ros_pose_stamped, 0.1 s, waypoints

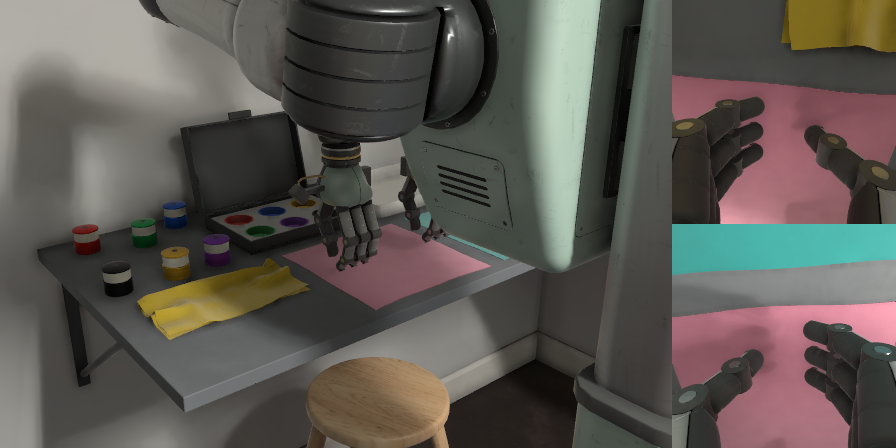R 459 -236 43, -1 0 -100, -100 1 1, 34, tips 0 -27 145, 23 25 147, 0 25 147, -23 25 146. L 460 -52 43, -1 -1 -100, 100 -1 -1, 35, tips 0 27 145, 23 -25 146, 0 -25 146, -23 -25 147. Base. Camera -349 582 479, 74 -57 -35, -61 -79 -1
right_pose: {position: {x: 0.4587, y: -0.2355, z: 0.0434}, orientation: {x: 0.702, y: -0.712, z: -0.004, w: 0.001}}
right_gripper: {position: 0.0342}
right_thumb: {thumb_x: 0.0000, thumb_y: -0.0266, thumb_z: 0.1447}
right_index: {index_x: 0.0230, index_y: 0.0248, index_z: 0.1468}
right_middle: {middle_x: 0.0000, middle_y: 0.0253, middle_z: 0.1465}
right_ring: {ring_x: -0.0230, ring_y: 0.0249, ring_z: 0.1462}
left_pose: {position: {x: 0.4596, y: -0.0522, z: 0.0429}, orientation: {x: -0.711, y: -0.703, z: 0.005, w: 0.001}}
left_gripper: {position: 0.0346}
left_thumb: {thumb_x: 0.0000, thumb_y: 0.0269, thumb_z: 0.1450}
left_index: {index_x: 0.0230, index_y: -0.0249, index_z: 0.1465}
left_middle: {middle_x: 0.0000, middle_y: -0.0255, middle_z: 0.1462}
left_ring: {ring_x: -0.0230, ring_y: -0.0251, ring_z: 0.1467}
base: {forward: 0.0000, left: 0.0000, turn_left: 0.000}

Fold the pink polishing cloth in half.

right_pose: {position: {x: 0.4603, y: -0.2354, z: 0.0307}, orientation: {x: 0.702, y: -0.713, z: -0.003, w: 0.002}}
right_gripper: {position: 0.0351}
right_thumb: {thumb_x: 0.0000, thumb_y: -0.0269, thumb_z: 0.1443}
right_index: {index_x: 0.0230, index_y: 0.0255, index_z: 0.1471}
right_middle: {middle_x: 0.0000, middle_y: 0.0254, middle_z: 0.1465}
right_ring: {ring_x: -0.0230, ring_y: 0.0250, ring_z: 0.1462}
left_pose: {position: {x: 0.4621, y: -0.0524, z: 0.0301}, orientation: {x: -0.711, y: -0.703, z: 0.005, w: -0.003}}
left_gripper: {position: 0.0355}
left_thumb: {thumb_x: 0.0000, thumb_y: 0.0268, thumb_z: 0.1450}
left_index: {index_x: 0.0230, index_y: -0.0253, index_z: 0.1466}
left_middle: {middle_x: 0.0000, middle_y: -0.0256, middle_z: 0.1461}
left_ring: {ring_x: -0.0230, ring_y: -0.0260, ring_z: 0.1462}
base: {forward: 0.0001, left: 0.0003, turn_left: -0.001}
